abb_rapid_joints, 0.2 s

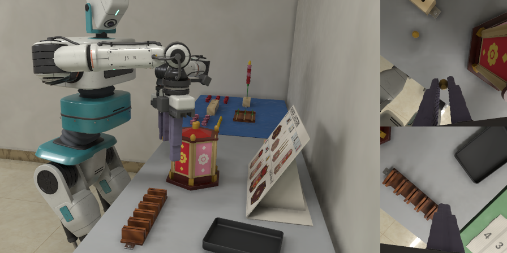R joints 108 51 -103 78 101 -93 -19, 529 -362 221, 0 0 -100, 70 -71 0, 0. L joints 83 25 -88 125 84 -93 -22, 306 55 118, 0 0 -100, 85 -53 0, 16. Torso joints 315. Base. Camera 869 -1168 559, -33 90 -28, 93 36 3
T_ROB_R: MoveAbsJ [107.8,51.4,-103.1,77.5,100.5,-93.3,-19.3], vmax, fine, tool0;
T_ROB_R: g_MoveTo 0.0;
T_ROB_L: MoveAbsJ [82.9,24.9,-88.2,125.1,83.9,-92.7,-22.1], vmax, fine, tool0;
T_ROB_L: g_MoveTo 15.6;
Set_torso [315.4];
Set_base [0.0,0.0,0.0];

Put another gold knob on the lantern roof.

T_ROB_L: MoveAbsJ [87.4,23.1,-83.1,121.5,91.0,-96.3,-23.6], vmax, fine, tool0;
T_ROB_L: g_MoveTo 0.4;
Set_base [0.1,0.0,0.0];
